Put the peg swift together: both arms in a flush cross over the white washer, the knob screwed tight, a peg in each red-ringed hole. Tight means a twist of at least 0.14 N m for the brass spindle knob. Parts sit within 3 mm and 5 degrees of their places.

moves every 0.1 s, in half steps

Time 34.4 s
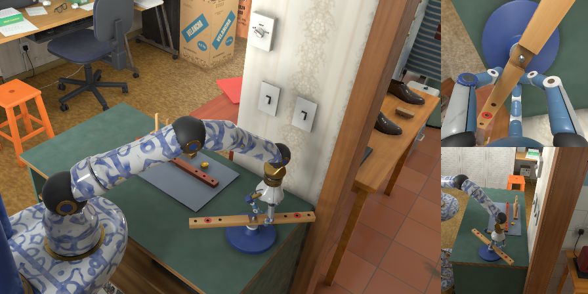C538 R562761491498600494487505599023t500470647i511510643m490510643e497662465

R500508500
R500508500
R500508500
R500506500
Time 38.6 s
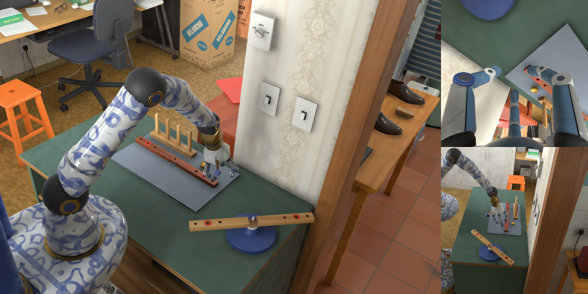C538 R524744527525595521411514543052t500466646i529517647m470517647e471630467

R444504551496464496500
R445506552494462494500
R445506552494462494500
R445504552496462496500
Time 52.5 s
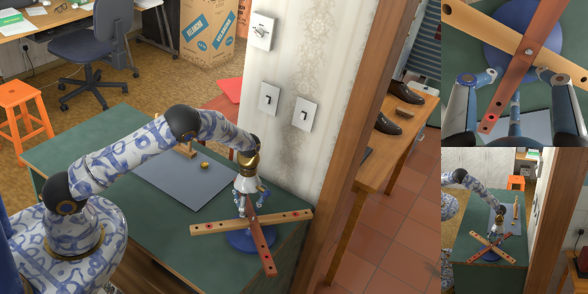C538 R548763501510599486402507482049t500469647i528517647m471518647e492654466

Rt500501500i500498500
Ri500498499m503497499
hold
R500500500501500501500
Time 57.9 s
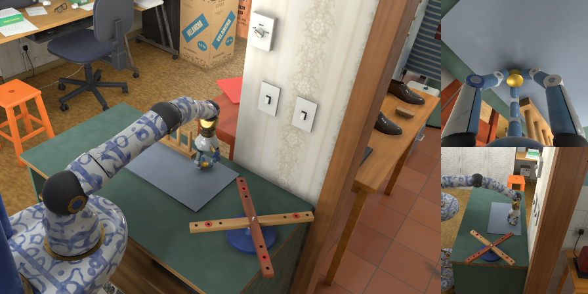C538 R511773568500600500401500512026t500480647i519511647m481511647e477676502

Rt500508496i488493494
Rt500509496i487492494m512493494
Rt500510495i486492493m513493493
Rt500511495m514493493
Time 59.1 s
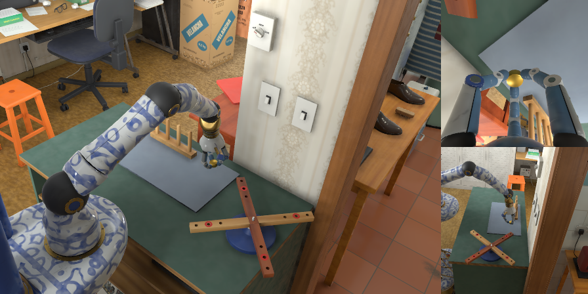C538 R519758555513598513402510517025t500480646i518510647m481511646e478651487

R548462399519508479500m518490491
R550468402513508485500
R552470404506510492500
R553472402497510500500
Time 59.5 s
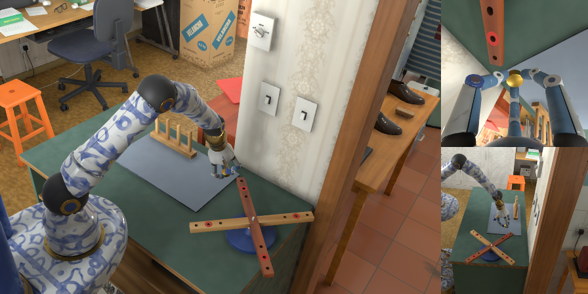C538 R529751534525594522405519525025t500481646i518510647m481511646e477638472

R553474405491508508500
R555476404487508518500
R556478405482508525500
R555484409482506528500
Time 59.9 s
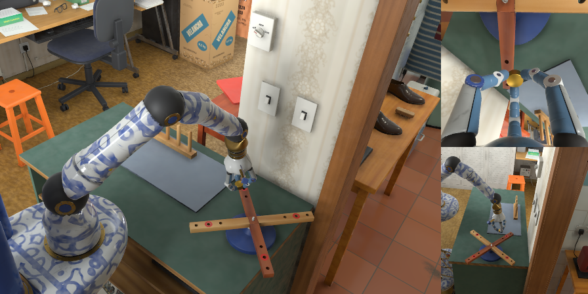C538 R540746514516598513405512529025t500481646i518510647m481511646e482638460

R550490416484506526500
R543498426485506519500
R537506437488506514500
R527516453491504508500
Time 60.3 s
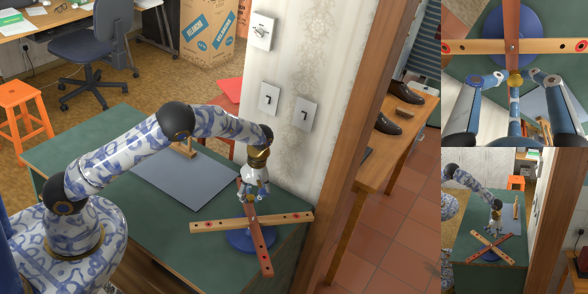C538 R550746496501600502406500534025t500481646i518510647m481511646e489645455

R518522466
R509520483497500500500
R504516493
hold
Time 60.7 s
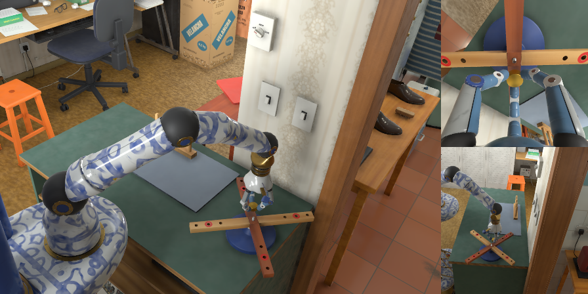C538 R552750493500600500406500534025t500481646i518510647m481511646e492648454

hold
hold
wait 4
R500500497
R500500494
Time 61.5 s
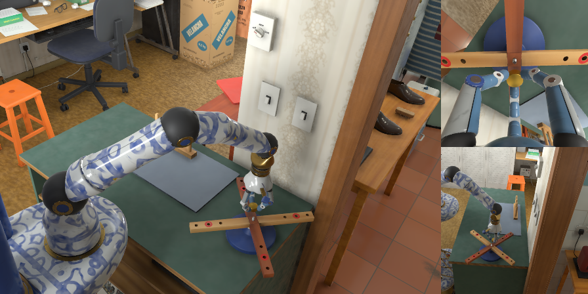C538 R552750492500600500406500534025t500481646i518510647m481511646e492648454

R502502490
R502502490
R502502490
R502502490
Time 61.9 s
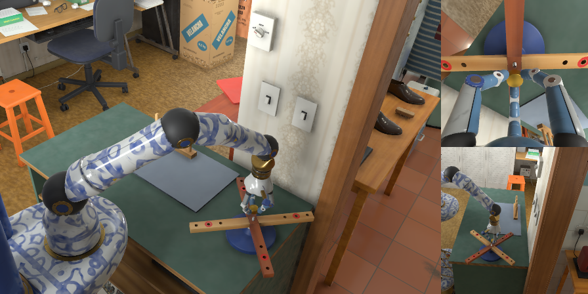C538 R552751491500600500406500534025t500481646i518510647m481511646e492648453

R502502490
R503502489
R502502490
R502504490
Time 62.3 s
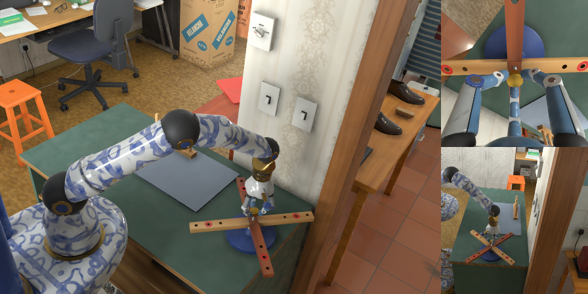C538 R553751488500600500406500534025t500481646i518510647m481511646e493648452

R502506493
R500510497
R499510499
R499510499
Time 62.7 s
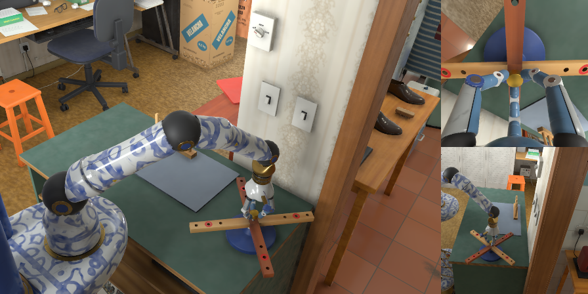C538 R553754488500600500406500534025t500481646i518510647m481511646e493649451

R499510499
R500510500
R501508501
hold
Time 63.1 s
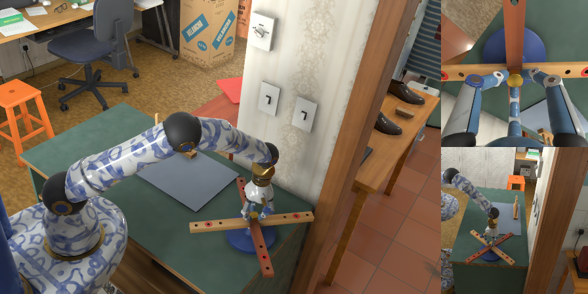C538 R553755487500600500406500534025t500480646i518510647m481511646e494650452

R500498500
hold
hold
hold
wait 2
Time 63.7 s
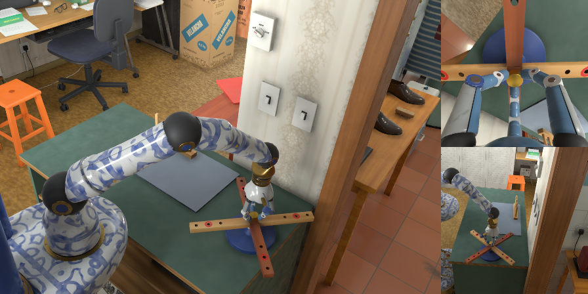C538 R553755487500600500406500534025t500480646i518510647m481511646e494650451

R501500501500508500500
R500500503500522500500t500513494i483490491m517491491
R500500503500554500500
R501500501500586500500
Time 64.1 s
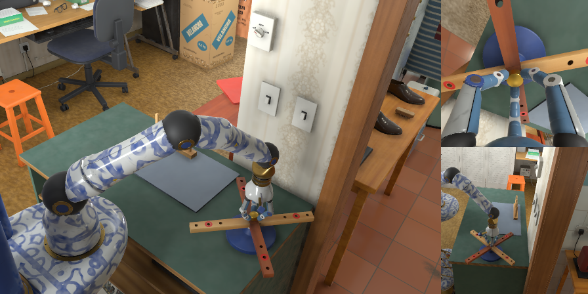C538 R553755487500600500414500550025t500480646i519509647m482511646e493650453

R501500501500602500500
R501502501499606499500
R500502503497606500500i481492491m515490492
R500500503499608501500
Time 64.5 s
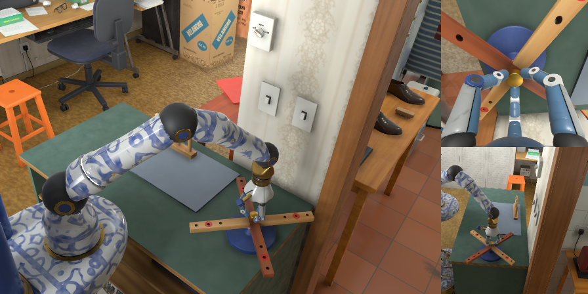C538 R553755487500600499480501598025t500480646i519509647m482511646e491648459

R501502501500610500500
R501502501499608499500
R503502503499606499500
R503502503500606500500
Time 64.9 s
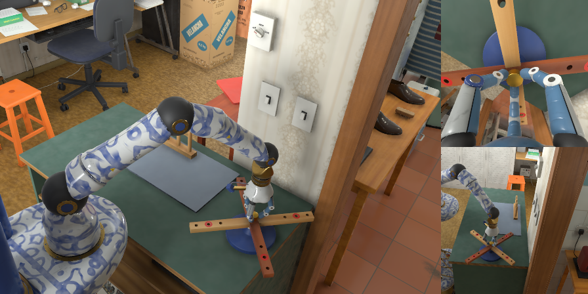C538 R553755487500600500554500584025t500479646i519509646m482510646e489648464

R503502503500608500500
R503502503499608501500
R501502501499608501500i482494491m515491492
R501502501499606499500
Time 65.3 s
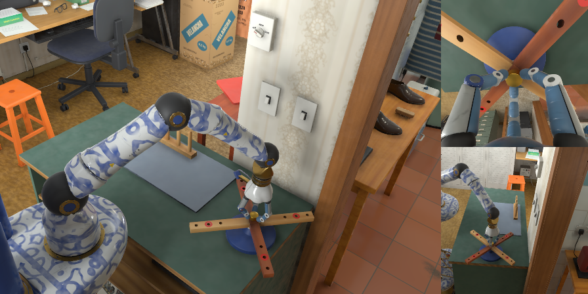C538 R553755488499600500595501532025t500479646i518509646m481509646e487648470

R503502500497608500500
R503502500499608501500
R503502500500608500500i485492492
R503502500499608499500
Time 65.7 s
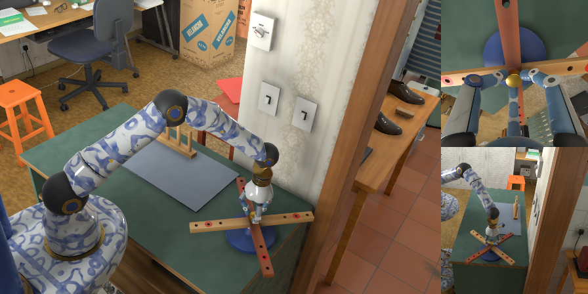C538 R553755488500600500586500449025t500479646i516510646m480509646e485650476

R503502500497606500500
R501502501499608501500
R501502501500606500500i486492493m518493492
R501502501500608500500
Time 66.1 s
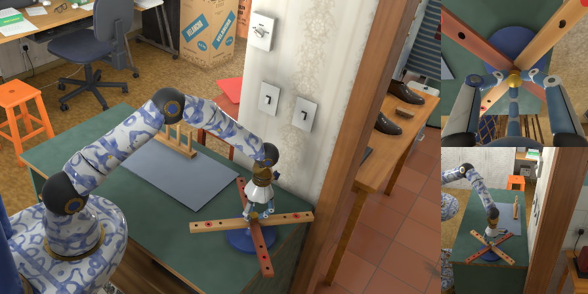C538 R553755488500600500526500403025t500480646i516510646m480510647e483652481

R501502501499606501500
R501502501499608501500
R501502501499606501500i486490493m518491491
R500502500500600500500
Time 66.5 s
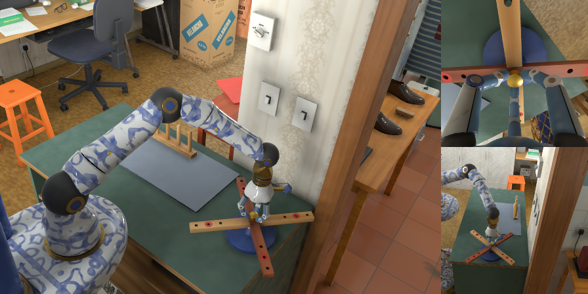C538 R553755488499600500452500412025t500481646i517511646m481511647e481654486

R501502501500564500500
R501502501500526500500
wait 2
R500500500
hold
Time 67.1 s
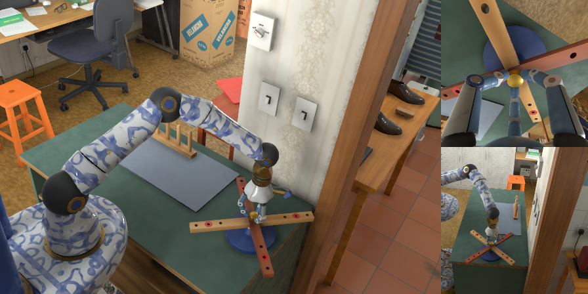C538 R553755488500600500436500423025t500481646i518510646m481511647e480655488

hold
hold
R500500500
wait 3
Rt500511495m516490491
R500502500500498500500t500505498i493495497m508495496
R499502501500494500500t500499500i500500501m500501500
R499504501500486500500i501501500m499501500
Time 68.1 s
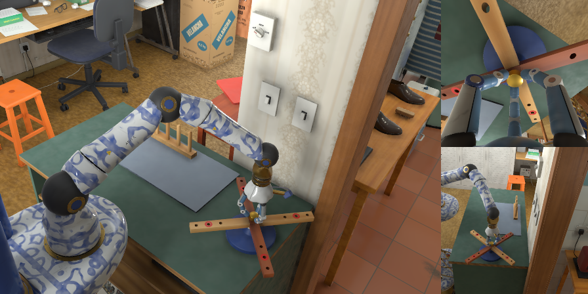C538 R553755488500600500437500422026t500480646i518511647m480511647e480655488

R499504501500472500500t500499500i501501500m499501500
R499502501500438500500t500498500i502500500m498501500
R499502501501406501500t500497500i503500500m497502500
R500500500501390501500t500494500i505501500m496503500
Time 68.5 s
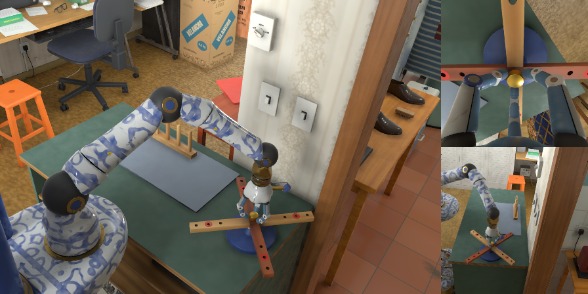C538 R552756488500600499465499406031t500478647i520513647m479512647e481654486

R501498499501388499500i505502499m497502500
R500498500501388499500i503502500
R499500499501386499500i501501500
R500500500503388500500
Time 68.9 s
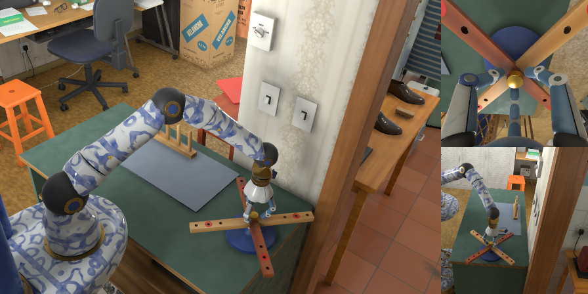C538 R552756488500600499544500410040t500472647i525514647m475515647e483651480

R500500500501386501500
R501498499500388500500m500499500
R500498500501388499500
R499500499503388500500
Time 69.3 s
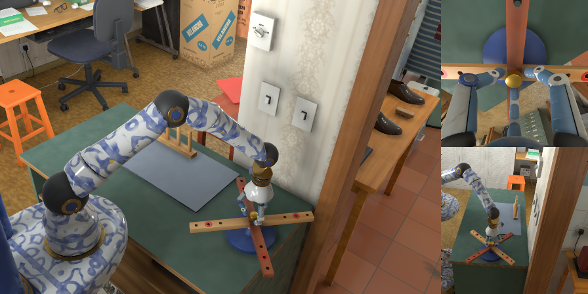C538 R553756488500600499598500480040t500472647i525514647m475514647e485649474

R500500500501386501500
R501498499500386500500
R500498500501388499500
R500500500501388499500
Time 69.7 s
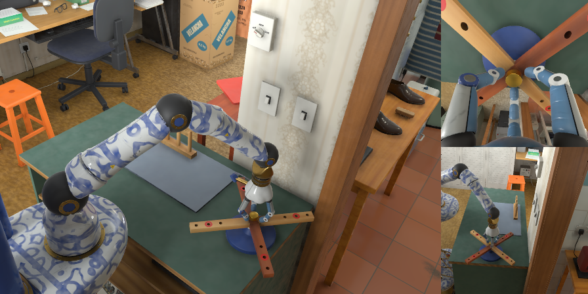C538 R553755488500600499581500558040t500472647i525514647m475514647e488648467

R500500500501386501500
R500500500501388501500
R500500500503388500500
R500500500501388499500
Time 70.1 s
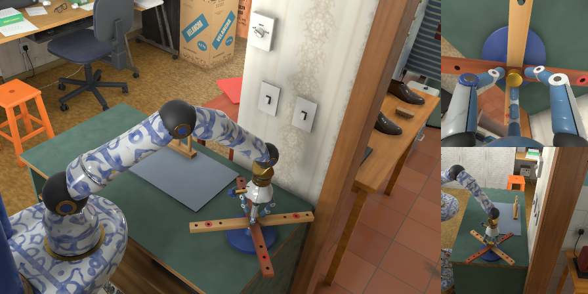C538 R553756488500600500512500599040t500472647i525514647m475514647e490648461

R500500500501388499500
R500500500500388500500
R500498500500386500500
R500500500503388500500
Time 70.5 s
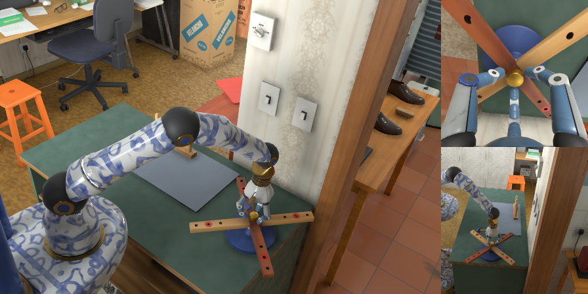C538 R553756488500600499436501577040t500472647i525514647m475514647e493649455

R499500499503386500500
R500500497501386499500
R500498500501394499500
R500500500500434500500
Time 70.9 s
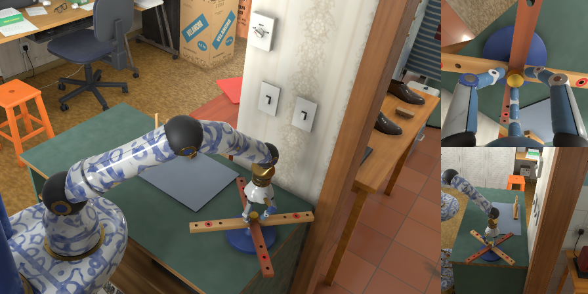C538 R553755488500600500400500508040t500472647i525514647m475514647e495651449

R500500500500474500500
hold
hold
R500500500500502500500t500503500i497498500m503499500
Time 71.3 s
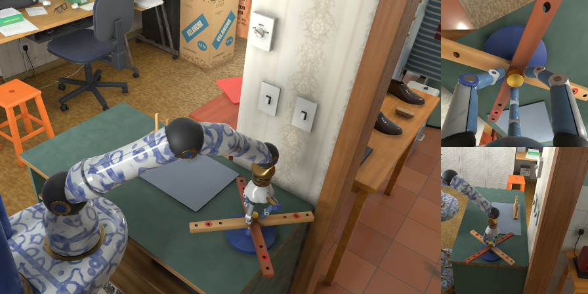C538 R553756488500600500400500496040t500472647i525514647m475514647e495652448

R500500500500504500500t500505500i492496500m505498500
R500500500500510500500t500505500i495497500m505498500
R500500500500520500500t500505500i495497500m505497500
R500500500500552500500t500505500i500500499m505497500
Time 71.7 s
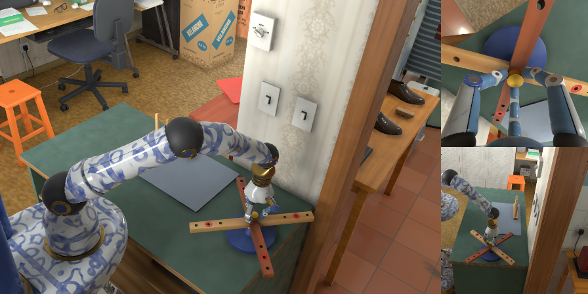C538 R553756488500600500400500508029t500478647i521511647m480512647e495651449

R500500500499584501500t500501500i496498499m503498499
R500502500499602501500t500504498i490496496m507495496
R500502500499604501500t500509495i484492493m513492493
R500500500499606499500t500512494i481491491m516490491
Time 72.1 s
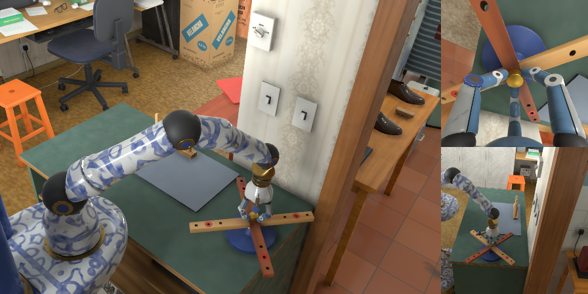C538 R553756488499600500430500572027t500479646i520510647m482511646e493650453

R500500500499606499500
R499500501499606501500m514490492
R500500503499606501500
R501500501499606501500m514491492
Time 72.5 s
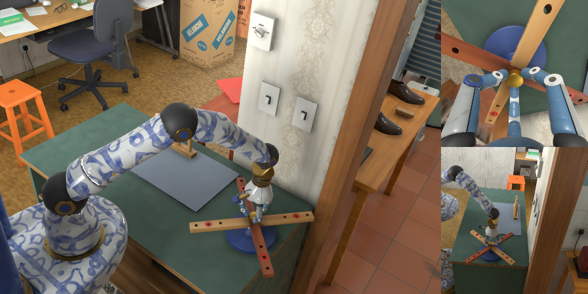C538 R553756488500600500500500600026t500479646i520510647m482510646e491649459

R499500501499608499500m514492493
R500500500499606499500
R500500503500606500500
R501500501499606501500
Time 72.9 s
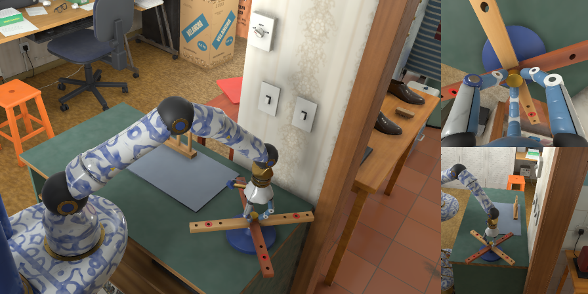C538 R553756488500600500570500571026t500479646i519509646m482510646e489648465

R501500501499606501500
R500500503499606501500
R499500501500606500500
R500500503499606499500
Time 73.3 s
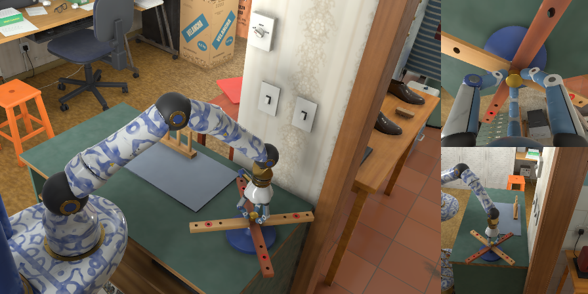C538 R553756487500600500600500503026t500479646i519510646m481510646e487649471

R501500501497606500500t500513494i484492492
R501500501499606501500
R499500501500606500500
R499500501500606500500
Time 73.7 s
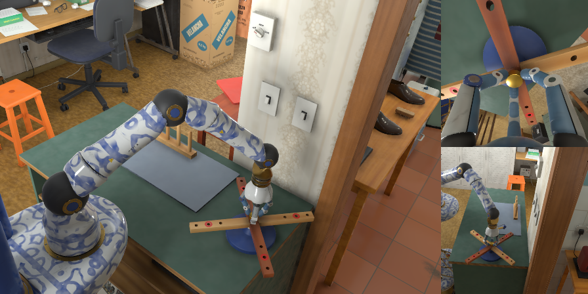C538 R552756488500600500574500433026t500479646i518510646m481510646e485650477

R501500501499606501500
R501500501499606501500
R500500500497606500500
R500500500497606500500t500511495i485490492m517492492
